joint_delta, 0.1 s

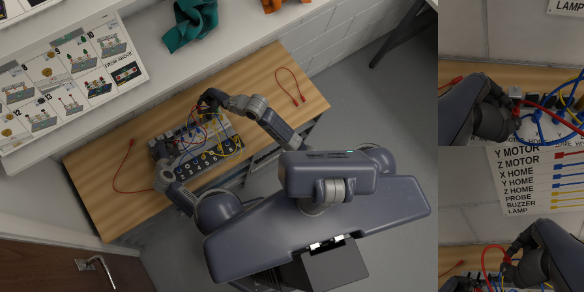R joints -20 31 -17 94 15 -67 55, 501 152 259, -2 72 -70, 100 3 0, 2, tips 17 35 124, 16 58 125, 7 45 63, -10 43 56, -22 42 51. L joints 20 -6 12 96 44 -52 -1, 470 284 60, 37 -55 -75, -85 -53 -3, 1, tips 16 -35 124, 16 -58 125, 7 -45 63, -10 -43 56, -22 -42 51. Torso joints 639. Base. Camera -40 253 1444, 31 -10 -95, -29 -96 1

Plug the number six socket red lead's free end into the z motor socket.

R500500500499500501500499t502516494i502484494m500500500r500500500l500500500 L500497500489509511487499t502476490i505525488m500500501r500501500l500500500 B500500500
